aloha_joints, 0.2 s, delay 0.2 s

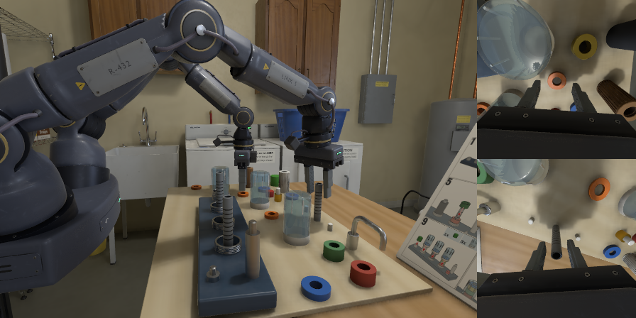R joints -13 65 -11 48 -9 62 -12, 680 -111 91, 14 6 -99, -40 92 0, 38. L joints -16 53 -13 81 -13 49 -6, 553 137 50, 0 0 -100, 38 93 0, 57. Torso joints 572. Base. Camera 315 -646 280, 27 95 -17, 96 -27 0
[-0.271, 0.930, -0.225, 1.418, -0.219, 0.862, -0.109, 0.52, -0.225, 1.138, -0.190, 0.842, -0.149, 1.074, -0.214, 0.35, 0.572, 0.000, 0.000, 0.000]

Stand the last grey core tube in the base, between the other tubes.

[-0.271, 0.930, -0.225, 1.418, -0.219, 0.862, -0.109, 0.52, -0.225, 1.140, -0.189, 0.839, -0.148, 1.075, -0.214, 0.12, 0.572, 0.000, 0.000, 0.000]
